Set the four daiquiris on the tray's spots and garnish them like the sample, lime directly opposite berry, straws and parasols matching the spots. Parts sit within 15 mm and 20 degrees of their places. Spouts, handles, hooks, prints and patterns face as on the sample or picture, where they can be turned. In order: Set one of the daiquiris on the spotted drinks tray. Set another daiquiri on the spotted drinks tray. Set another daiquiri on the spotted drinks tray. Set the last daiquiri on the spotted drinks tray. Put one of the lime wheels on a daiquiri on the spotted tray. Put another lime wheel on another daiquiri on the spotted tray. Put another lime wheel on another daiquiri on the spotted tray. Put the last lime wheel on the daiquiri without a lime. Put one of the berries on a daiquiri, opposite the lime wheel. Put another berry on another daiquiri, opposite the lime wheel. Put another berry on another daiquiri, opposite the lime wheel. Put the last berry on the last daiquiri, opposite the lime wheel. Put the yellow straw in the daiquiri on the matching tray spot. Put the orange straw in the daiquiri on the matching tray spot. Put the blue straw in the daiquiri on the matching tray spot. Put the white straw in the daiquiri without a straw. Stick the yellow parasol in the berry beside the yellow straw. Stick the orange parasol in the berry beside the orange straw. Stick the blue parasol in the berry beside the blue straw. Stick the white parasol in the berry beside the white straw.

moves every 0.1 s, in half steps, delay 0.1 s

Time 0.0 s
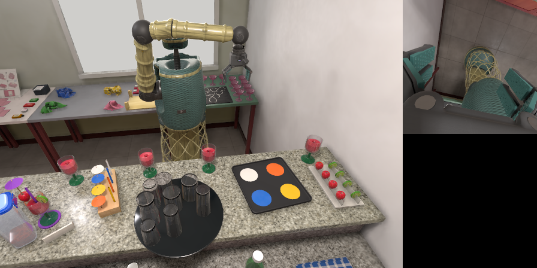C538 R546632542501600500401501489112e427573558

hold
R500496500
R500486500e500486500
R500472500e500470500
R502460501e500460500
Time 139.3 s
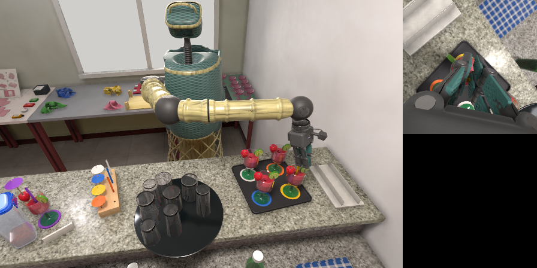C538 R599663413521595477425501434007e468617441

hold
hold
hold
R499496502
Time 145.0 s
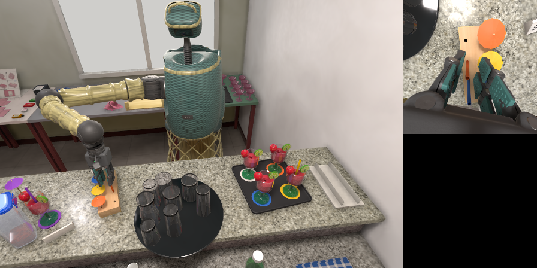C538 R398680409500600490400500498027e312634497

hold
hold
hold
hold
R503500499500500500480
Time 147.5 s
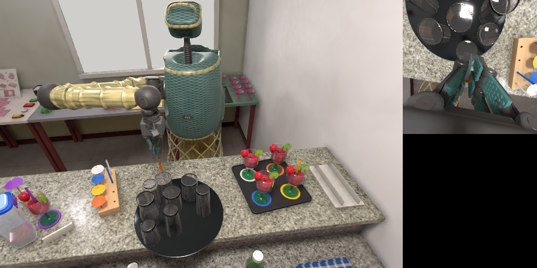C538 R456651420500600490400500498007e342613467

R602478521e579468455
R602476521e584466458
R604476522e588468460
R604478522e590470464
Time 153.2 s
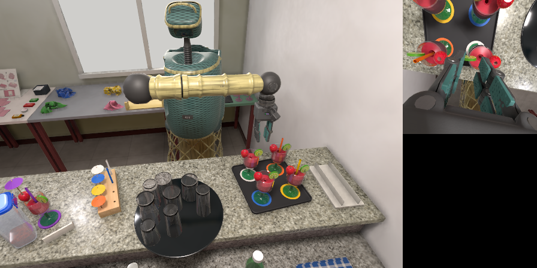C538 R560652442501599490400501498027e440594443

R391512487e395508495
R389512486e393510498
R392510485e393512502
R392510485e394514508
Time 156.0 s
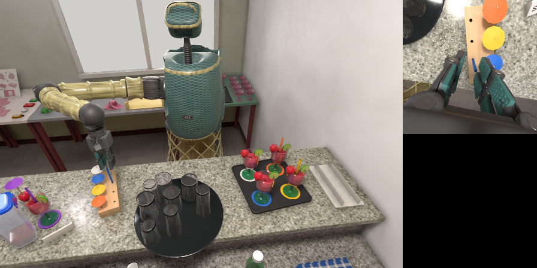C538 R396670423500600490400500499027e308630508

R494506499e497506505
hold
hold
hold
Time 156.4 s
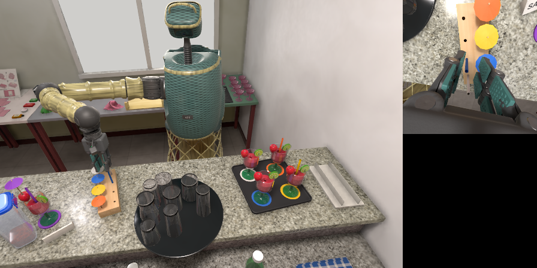C538 R393672422500600490400500499027e307631510

hold
R503500499
R504500500
hold
hold
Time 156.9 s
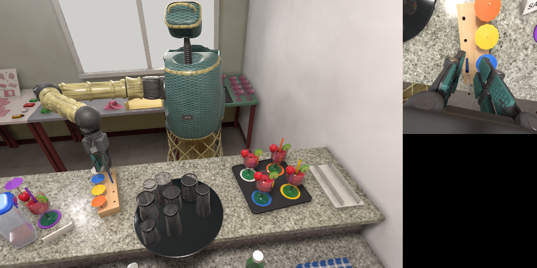C538 R393672422500599490400500499027e307631509

hold
R502510501
R502522501
R502532501
R502536501
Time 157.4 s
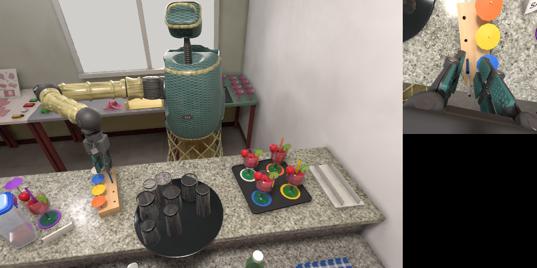C538 R393674422500600490400500499027e307632509

R502532501
R500524500
R500514500
hold
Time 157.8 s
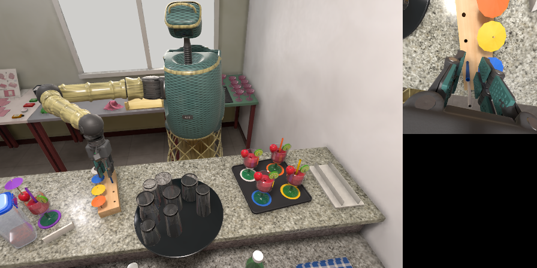C538 R393681422500600490400500499027e306634510

hold
hold
R502498501500500500480
hold
hold
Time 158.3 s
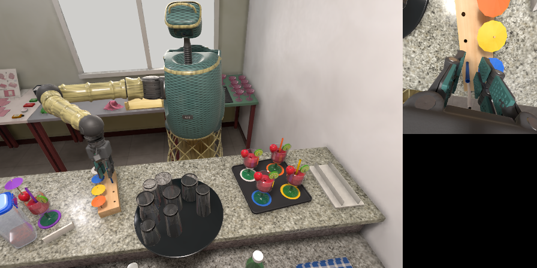C538 R393682422500600490400500499026e306634510

hold
R502492501
R502478501
R503460499e502492497
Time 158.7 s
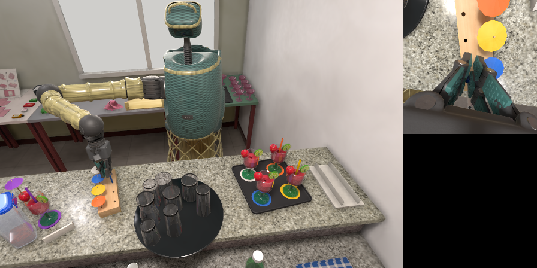C538 R393681422500600490400500499007e306634510

R506442499e504488493
R523432497
R550428495
R577434493
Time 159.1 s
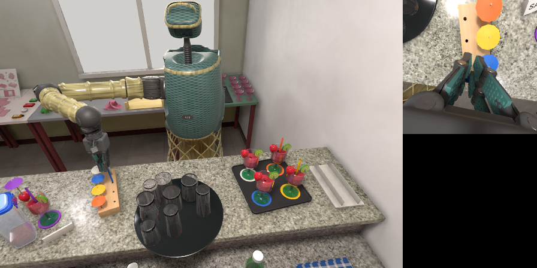C538 R395670422500599490400500499007e308630508

R595450490e547462428
R602464490e551468424
R602472490e555466426
R605472489e561462427
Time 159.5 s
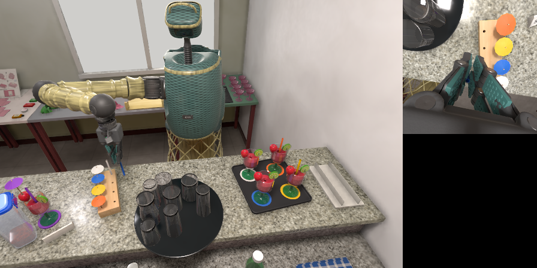C538 R414658420499600490400499499007e317621493

R607472490e564464429
R605472489e567466433
R605472489e570466435
R604474491e575466438
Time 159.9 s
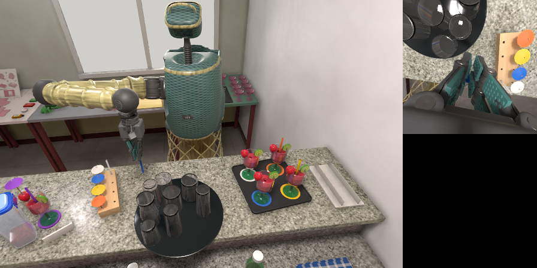C538 R437652417499600490400499499007e332613477

R604474491e578466442
R605476489e580468446
R607478490e584470448
R605478489e586474452
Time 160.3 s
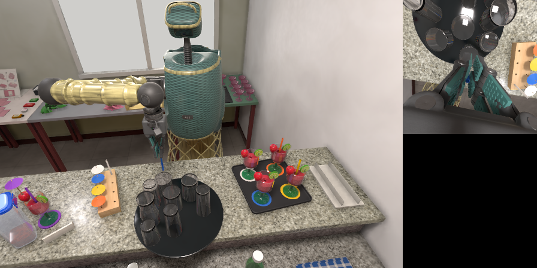C538 R460646415500600490400499499007e350605464

R605480489e588474456
R605482489e591476459
R607482490e593478463
R607484490e594482466
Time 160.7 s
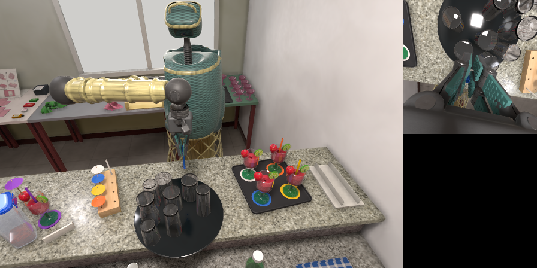C538 R483642412499600490400499499007e370599453

R607486490e596482470
R607488490499498497500e597484475
R607488490e598488478
R605490489498500499500e600490482
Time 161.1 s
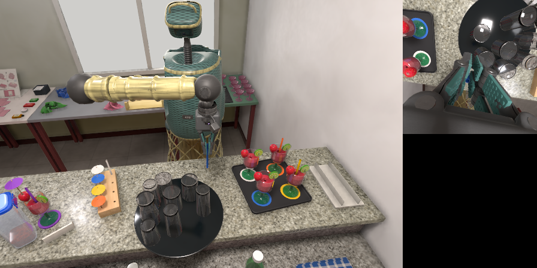C538 R507639410500600491400500498007e392595446

R605492489e603492486
R607492490e603496488
R608490489e605496494
R608490489e607498498
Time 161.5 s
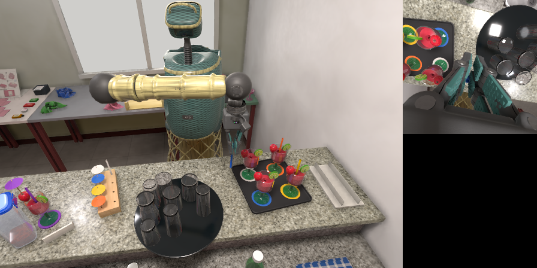C538 R530636407500600491400500498007e415593443

R608492489e608500503
R601500489e602504506
R590512492e590510506
R567522494e566514503
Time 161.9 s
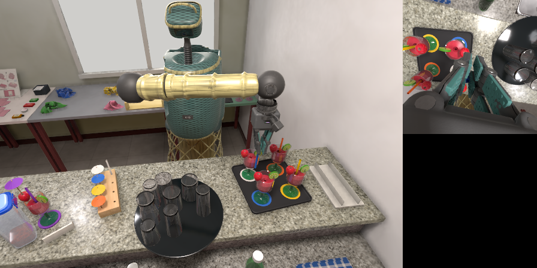C538 R554635405500600491400500498007e439593443

R536530494
R512526496
hold
hold
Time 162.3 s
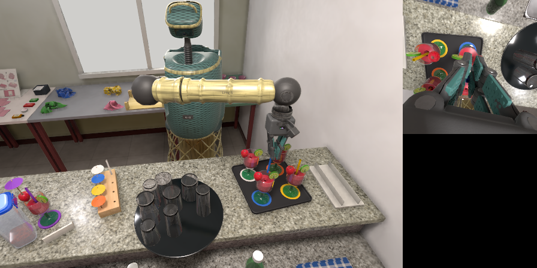C538 R564641403500600490400500498007e449596443

hold
R502500501
R500506500
R496518500
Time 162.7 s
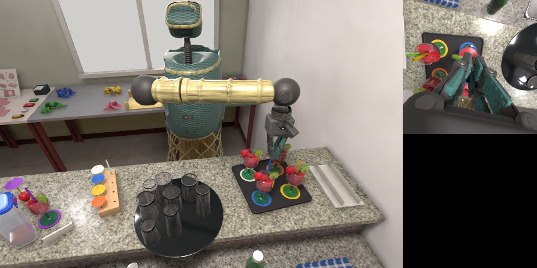C538 R564641404500599490400500498007e449596443

R496534500e492518490
R498548499e491526488
R498554499e493524489
R500552500e495524490
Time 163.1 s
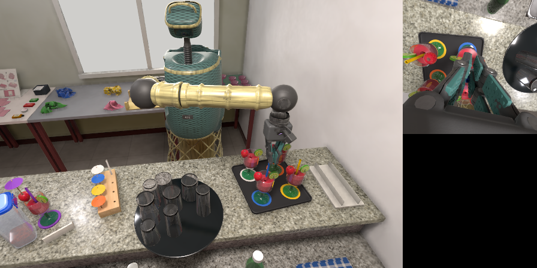C538 R563648403500599490400500498007e448599441

R499546502e495522490
R499544502e496520491
R500546500e496524491
R501540498e497520493
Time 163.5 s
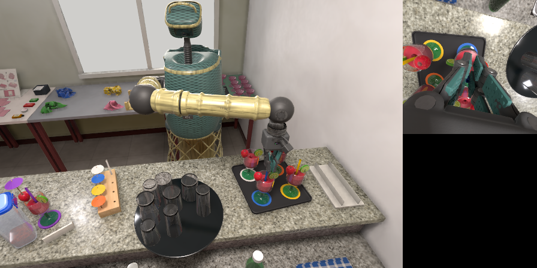C538 R563658404500599490400500498007e447604439

R501528498
hold
R499504502
hold
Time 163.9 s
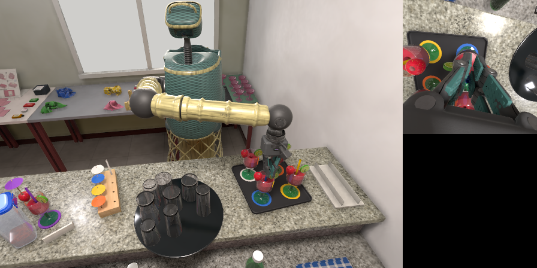C538 R563664403500599490400500498007e447607438

hold
R501502498500500500520
hold
R500502500
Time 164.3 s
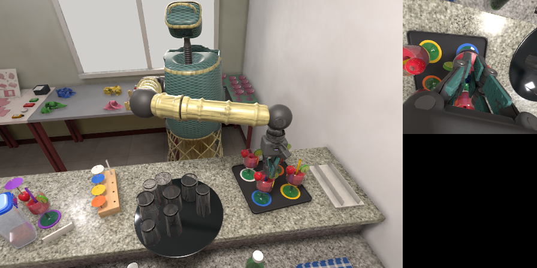C538 R563664403500600490400500498015e447607438

hold
R500490500
R500474500
R492458502
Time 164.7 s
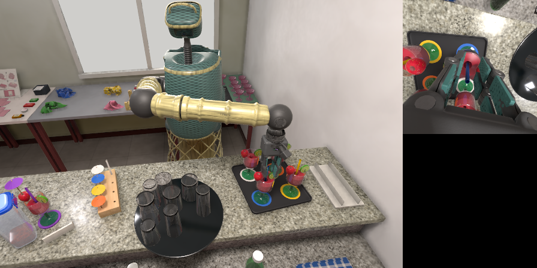C538 R563663403500599490400500498027e447606438

R478442505e478476505
R453442508e454476502
R422458513e422474501
R402474515e401480500
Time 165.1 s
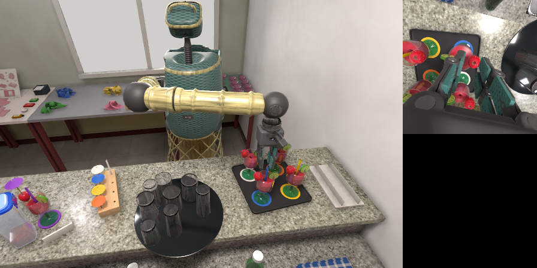C538 R556652405500599490400500498027e441601440

R395488518e394488501
R395498518e395494503
R395500518e393498507
R394502520e395502511
